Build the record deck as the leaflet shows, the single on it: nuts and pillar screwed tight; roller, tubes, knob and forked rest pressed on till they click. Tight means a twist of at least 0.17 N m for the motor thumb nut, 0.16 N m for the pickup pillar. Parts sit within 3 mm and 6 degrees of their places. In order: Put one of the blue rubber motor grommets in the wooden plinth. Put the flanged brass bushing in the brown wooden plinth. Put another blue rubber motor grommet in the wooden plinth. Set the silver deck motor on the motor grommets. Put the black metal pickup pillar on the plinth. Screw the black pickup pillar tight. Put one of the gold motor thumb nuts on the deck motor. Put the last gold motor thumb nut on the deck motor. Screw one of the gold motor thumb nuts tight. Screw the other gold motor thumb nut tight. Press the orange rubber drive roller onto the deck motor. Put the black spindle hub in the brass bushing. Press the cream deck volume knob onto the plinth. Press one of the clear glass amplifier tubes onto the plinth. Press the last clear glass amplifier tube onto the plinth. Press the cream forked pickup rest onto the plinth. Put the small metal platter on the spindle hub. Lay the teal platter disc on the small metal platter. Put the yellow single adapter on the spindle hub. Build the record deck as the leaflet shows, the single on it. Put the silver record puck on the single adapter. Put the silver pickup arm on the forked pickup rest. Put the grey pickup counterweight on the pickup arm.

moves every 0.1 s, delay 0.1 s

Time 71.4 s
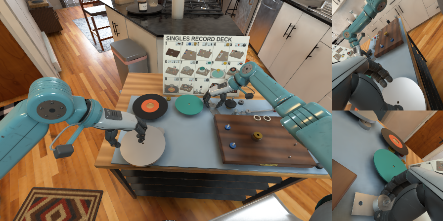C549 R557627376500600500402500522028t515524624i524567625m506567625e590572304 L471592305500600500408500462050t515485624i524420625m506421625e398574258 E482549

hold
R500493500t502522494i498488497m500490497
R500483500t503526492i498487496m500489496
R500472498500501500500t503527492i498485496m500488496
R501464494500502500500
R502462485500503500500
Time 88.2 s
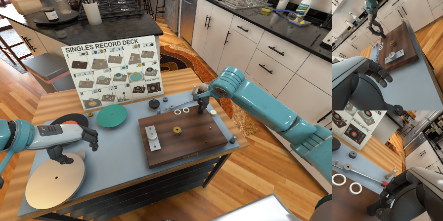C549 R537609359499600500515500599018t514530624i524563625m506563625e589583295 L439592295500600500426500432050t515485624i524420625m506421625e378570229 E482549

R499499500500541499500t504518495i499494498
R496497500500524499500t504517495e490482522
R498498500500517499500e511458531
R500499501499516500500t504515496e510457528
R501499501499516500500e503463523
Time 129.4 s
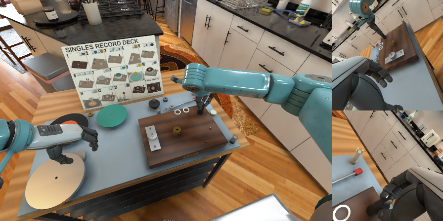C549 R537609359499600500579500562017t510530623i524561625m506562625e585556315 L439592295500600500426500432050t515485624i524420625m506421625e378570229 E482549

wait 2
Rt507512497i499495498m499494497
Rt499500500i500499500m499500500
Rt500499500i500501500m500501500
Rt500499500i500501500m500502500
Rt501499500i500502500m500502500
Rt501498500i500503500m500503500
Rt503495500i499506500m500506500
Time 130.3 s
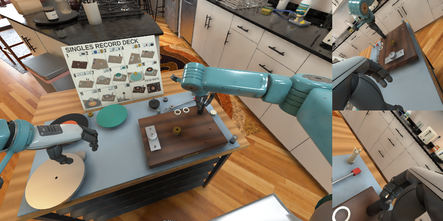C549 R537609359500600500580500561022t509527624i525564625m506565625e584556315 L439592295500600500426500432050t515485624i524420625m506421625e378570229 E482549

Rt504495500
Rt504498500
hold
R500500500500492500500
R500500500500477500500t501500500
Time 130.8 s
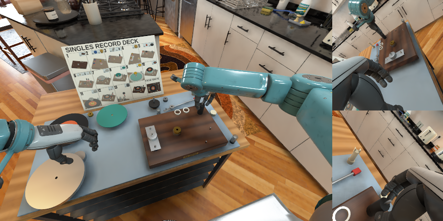C549 R537609359499600500579500562032t514524624i524570625m506570625e585556314 L439592295500600500426500432050t515485624i524420625m506421625e378570229 E482549

R501500500500466500500
R501499500500463500500t501500501e530487487
R500500500500471500500
R499500500500486500500
hold
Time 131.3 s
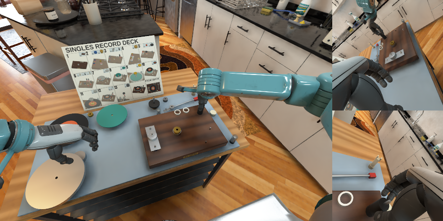C549 R537609359500600500536500593032t515523625i524570625m506570625e596552310 L439592295500600500426500432050t515485624i524420625m506421625e378570229 E482549

R500500500
Rt500506500i500496500m501495500
hold
Rt500506500i500496500m500495500
Rt500501499i500496500m500495500
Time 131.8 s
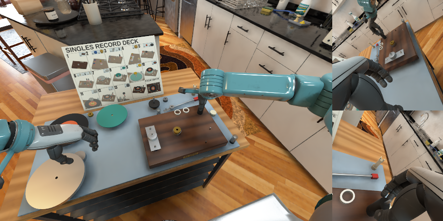C549 R537610359500600500536500593024t515527625i524566625m507566625e597552309 L439592295500600500426500432050t515485624i524420625m506421625e378570229 E482549

Ri500496500m500495500
Ri500496500m500500499
Rt501505499i500499500m500498499
Rt501515496i499496498m499494497
Rt502519495i499493498m499491497
Ri499493498
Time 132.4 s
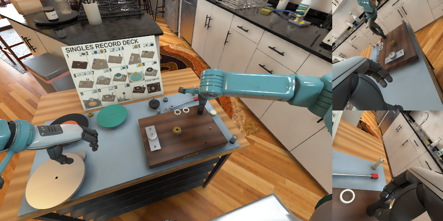C549 R537610359500600500536500593019t515529624i524563625m506562625e597552309 L439592295500600500426500432050t515485624i524420625m506421625e378570229 E482549

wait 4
R500499501500502500500
R500500501500507500500
R500500501500512500500
R500499500500516500500t502519494i498492497m500491496
R500500500500517500500t504522493i498491497m500490496
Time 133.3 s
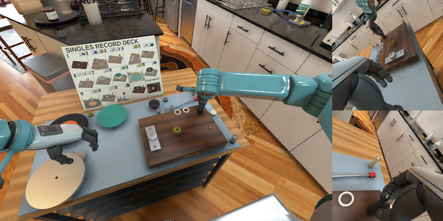C549 R537610359500600500550500587018t513529624i524562625m506563625e593553311 L439592295500600500426500432050t515485624i524420625m506421625e378570229 E482549

R500500500500517500500t505524491i498490496m500489495
R501499500500517500500t506524492
R501499500500517500500t508523492i498491497m499488495
R501499500500516500500
R500499500500514500500e488500505
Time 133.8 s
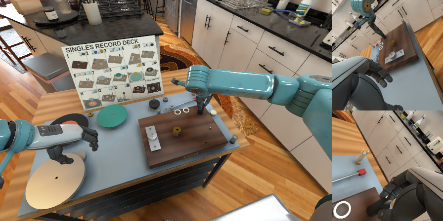C549 R537610359500600500574500568017t510530624i524561625m506562625e586556314 L439592295500600500426500432050t515485624i524420625m506421625e378570229 E482549

R500499500500510500500t510523492
hold
R500499500500502500500t512523492i497490497
hold
hold
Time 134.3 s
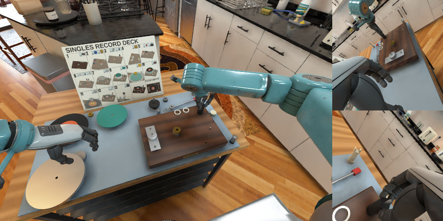C549 R537610359500600500579500561016t510530623i524562625m506561625e584556315 L439593295500600500426500432050t515485624i524420625m506421625e378570229 E482549

Rt506512497i499494498m500495498
Rt499500500i501499500m500501500
Rt499499500i501500500m500502500
Rt500499500i500501500m500502500
Rt501499500i500502500m500502500
Rt501498500i500503500m500503500
Rt503495500i500505500m500507500
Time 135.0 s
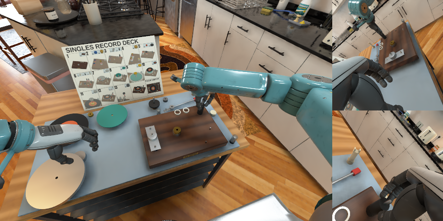C549 R537609359500600500580500560023t509527624i525565625m506565625e584556315 L439593295500600500426500432050t515485624i524420625m506421625e378570229 E482549

Rt504496500m500505500
Rt504498500i499503500m501503500
hold
R500501500500491500500t502500500
R500501500500477500500
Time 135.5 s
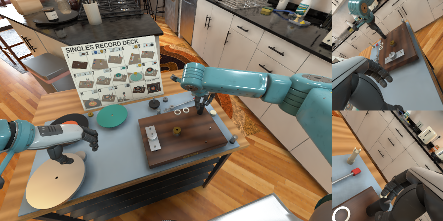C549 R537610359500600500576500564031t514524624i524569625m507570625e585556314 L439593295500600500426500432050t515485624i524420625m506421625e378570229 E482549

R501500500500467500500
R501499500500463500500
R500500500500471500500
R500500500500486500500
hold
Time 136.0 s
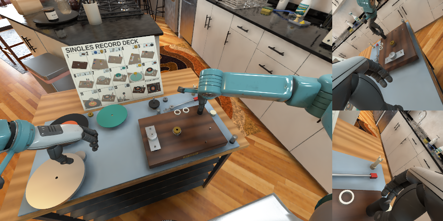C549 R537610359500600500536500593031t515524624i524569625m507570625e596553310 L439593295500600500426500432050t515485624i524420625m506421625e378570229 E482549

hold
Rt501504500i500495500m500496500
hold
Ri500495500m500496501
Rt500498501i500495500m500496501
Ri500495500m500495500
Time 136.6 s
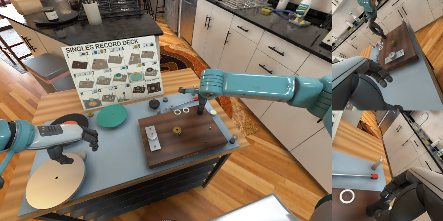C549 R537610359500600500536500593023t515526624i524564625m507565626e597553309 L439593295500600500426500432050t515485624i524420625m506421625e378570229 E482549

Ri500499500m500494500
Rm500494500
Rt501510498i499495499m500496498
Rt502520495i499490497m499492495
Rt502526491i498486495m499489493
R499500499t501517495i498490497m499492496
Ri498491497
hold
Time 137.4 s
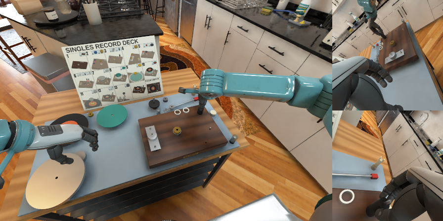C549 R537610359500600500536500593018t515528624i524561626m506561625e597553309 L439593295500600500426500432050t515485624i524420625m506421625e378570229 E482549

hold
R500500500500502500500t502518494i498489496m500491496
R500500500500507500500t503520494i498488496m500490496
R500500500500512500500t503519494i498489496m500491496e489500507
R500500500500515500500t503516496i499491497m500492497
R500500499500517500500t504518495i498490497m499490496
R500500499500517500500t505521493i498489496m499489495
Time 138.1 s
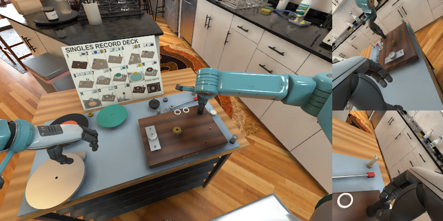C549 R537609359500600500552500585018t512528624i524560625m507562626e592553312 L439592295500600500426500432050t515485624i524420625m506421625e378570229 E482549

R500500499499517500500t506523492i497488495m499487494
R500500499499517500500t508522492
R500500499500516500500t510522493
R500499499500515499500
R500499499500511500500
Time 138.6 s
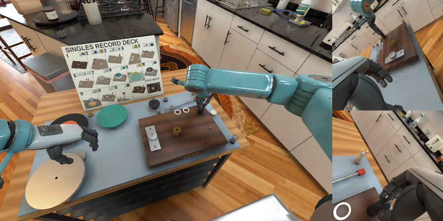C549 R537610359500600500575500566017t509529623i524560625m507562625e585556314 L439592295500600500426500432050t515485624i524420625m506421625e378570229 E482549

Rt512522493i497488496
hold
Rt514522493i497487496
hold
Rt507511498i499493498m500494498
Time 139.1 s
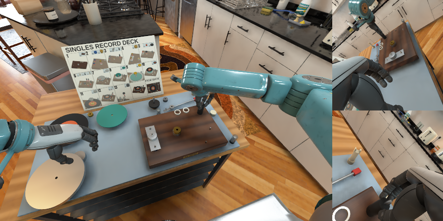C549 R537609359500600500579500561017t510530623i524561625m506562625e584556314 L439592295500600500426500432050t515485624i524420625m506421625e378570229 E482549

Rt499500500i500500499m500500501
Rt500499500i500501500m500501500
Rt500499500i499502500m500501500
Rt500498500i499502500m500502499
Rt500497499i500502499m500502499
Rt503495500i500507499m500507499
Rt504497501i500507500
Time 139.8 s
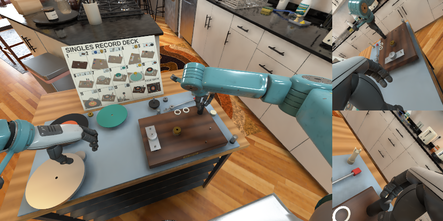C549 R537609359500600500579500561027t509525623i524566625m506567625e584556315 L439592295500600500426500432050t515485624i524420625m506421625e378570229 E482549

Rt505499501i500504500m500503500
hold
R500500500500492500500i500499500
R500500500500477500500t501500500e518491495
R501500500500467500500
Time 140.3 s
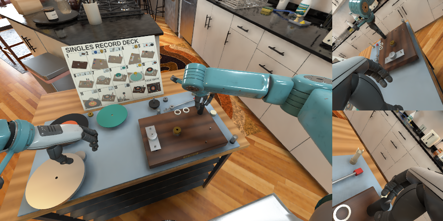C549 R537609359500600500573500568031t514524624i524570625m506570625e585556314 L439592295500600500426500432050t515485624i524420625m506421625e378570229 E482549

R501500500500463500500
R500500500500471500500
R500500500500486500500
hold
hold
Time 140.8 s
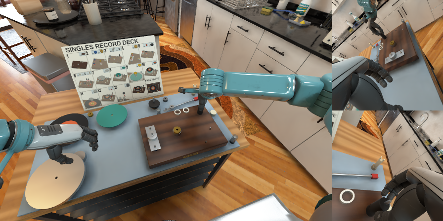C549 R537609359500600500535500594031t515524624i524570625m506570625e597552309 L439592295500600500426500432050t515485624i524420625m506421625e378570229 E482549

Rt501504500i500496500m500495500
R501500500500500500500
Rt500504500i500496500m500495500
R500500500t500501500i500496500m500495500
Rt500499500i500496500m500495500
Ri500496500m500499500
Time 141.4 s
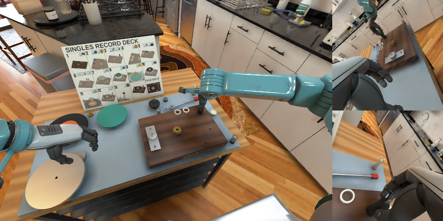C549 R537609359500600500535500594022t515526624i524563625m507563626e597552309 L439592295500600500426500432050t515485624i524420625m506421625e378570229 E482549

Rt500501500i499500500m500499500
Rt501511498i499497499m500495498
Rt501518495i499493497m499491496
Rt501517495i499492497
Rt501517495i499492497m499491496
Ri498492498
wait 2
R500500500500503500500
R500500500500508500500
R500500500500512500500
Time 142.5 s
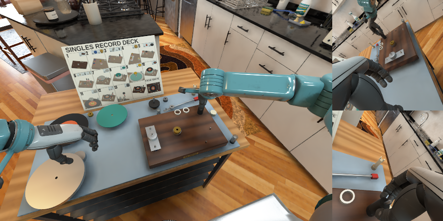C549 R537609359500600500538500592018t514529624i523562625m506562625e596552310 L439592295500600500426500432050t515485624i524420625m506421625e378570229 E482549

R500500500500515500500t503519494i499491497m500490496
R501500500500516500500t504521493i499490496m500488495
R501500500500517500500t506524492i498489496m500487494e487501507
R500500500500517500500i498490497
R500500499500517500500
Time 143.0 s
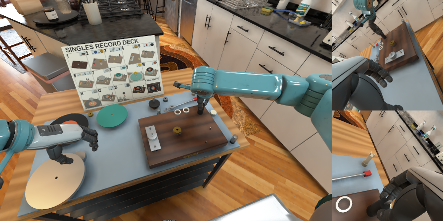C549 R537609359500600500562500578017t511529624i524561624m507562625e589554313 L439592295500600500426500432050t515485624i524420625m506421625e378570229 E482549

R501500499500516500500t509524492
R501500499500514499500
R500500500499510500500t511523492
R499500500499505500500
R500499500500502500500
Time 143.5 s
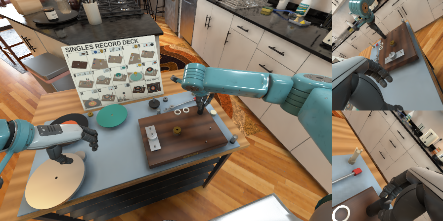C549 R538609359500600500579501561017t509530623i524561625m507562625e584556315 L439592295500600500426500432050t515485624i524420625m506421625e378570229 E482549

Rt513523492i497489496
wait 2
Rt514523492
R499499500
hold
Rt515524492
hold
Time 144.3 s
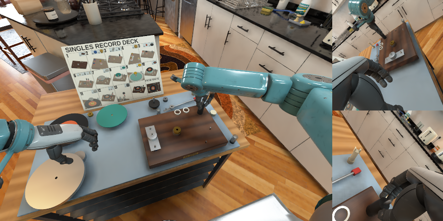C549 R537609359500600500579500561017t510530624i524561625m507562625e584556315 L439592295500600500426500432050t515485624i524420625m506421625e378570229 E482549

hold
R499499501t508512497i498494498m499493498
Rt499500500i500499500m500499500
Rt500499500i500501500m500501500
Rt500499500i500501500m500502500
Rt501499500i500502500
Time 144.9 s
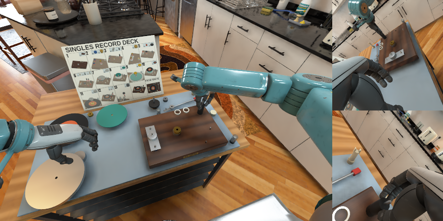C549 R537609359500600500579500561021t509528624i524563625m507563626e584556315 L439592295500600500426500432050t515485624i524420625m506421625e378570229 E482549

R499500500t501498500i500503500m500502500
Rt503495500i500506500m500506499
Rt504496500m500506499
Rt504498500m500504500
hold
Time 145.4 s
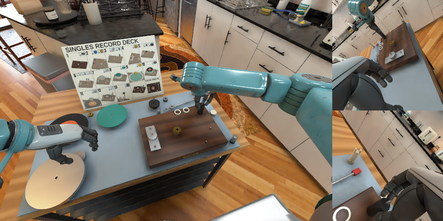C549 R537609359500600500580500561031t513523624i524569625m506570625e584556315 L439592295500600500426500432050t515485624i524420625m506421625e378570229 E482549

R500500500500492500500
R500500500500477500500m500499500
R501500500500466500500
R501500500500463500500e531488487
R500500499500471500500
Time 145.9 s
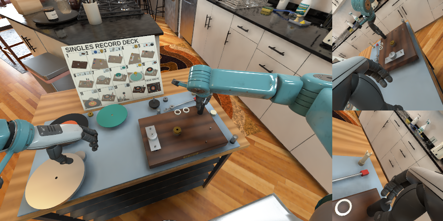C549 R537609359500600500553500585032t514523624i524570625m507570625e594553311 L439592295500600500426500432050t515485624i524420625m506421625e378570229 E482549

R500499500500486501500
R500500500
R500500500500500500500
Rt501504500i499495500m500495500
hold
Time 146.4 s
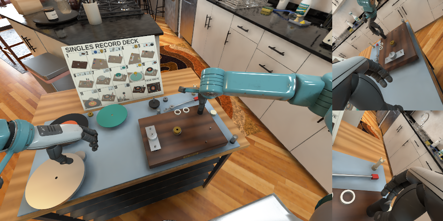C549 R537609359500600500535500594031t514523624i524569625m507570625e597551309 L439592295500600500426500432050t515485624i524420625m506421625e378570229 E482549

Ri500495500m500495500
Rt500503500i500495500m500495500
Ri500495500m500495500
Rt500498500m500500499
Rt501508498i499496498m500496498
Rt502518495i499492497m499492496
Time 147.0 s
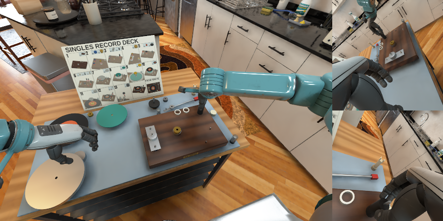C549 R537609359500600500535500594020t515527624i524562625m507563625e597551309 L439592295500600500426500432050t515485624i524420625m506421625e378570229 E482549

hold
hold
R500500500
Ri498492498
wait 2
R500500500500503500500
R500500500500508500500
R500500500500512500500
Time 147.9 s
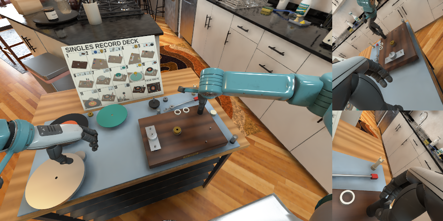C549 R537609359500600500540500592018t514529624i524561626m506563625e595552310 L439592295500600500426500432050t515485624i524420625m506421625e378570229 E482549

R500500500500515500500t502518495i498491497m500491497
R500500500500516500500t504520493i498490496m500490496
R501500500500517500500t505523493i498489496m500488496
R501500499500517500500
R501500499500517500500t508523492m499488495e486501506
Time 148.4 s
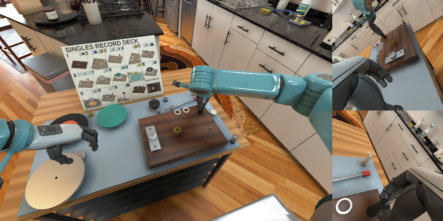C549 R537609359500600500565500576017t510530623i524560625m507564625e589555313 L439592295500600500426500432050t515485624i524420625m506421625e378570229 E482549

R501500499499516500500m499487494
R501500499500514499500
R501500499500511499500t512521493m499486494
hold
hold
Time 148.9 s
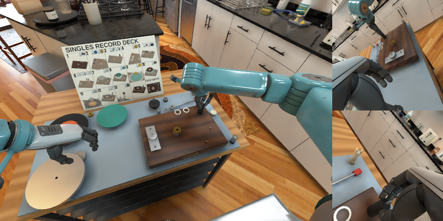C549 R537609359500600500579500561016t509530623i525560625m506564625e584556315 L439592295500600500426500432050t515485624i524420625m506421625e378570229 E482549

Rt510516495i498492497m500489496
Rt503506499i499497499m500496499
Rt500499500i500501500m500501500
Rt500499500i500501500m500501500
Rt500499500i500501500m500502500
R500500500t500498500i499502500m500503500
Rt501495500i500507500m500505500
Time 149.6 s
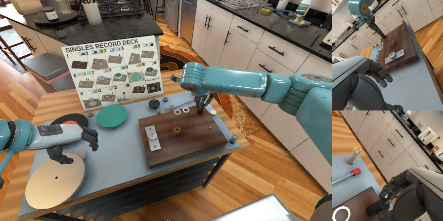C549 R537609359500600500579500561021t509528623i525563625m506566626e584556315 L439592295500600500426500432050t515485624i524420625m506421625e378570229 E482549

Rt504495501i499508500
Rt505497501i499505500
hold
R500500500500498500500t502501500
R500500500500485500500t502501500
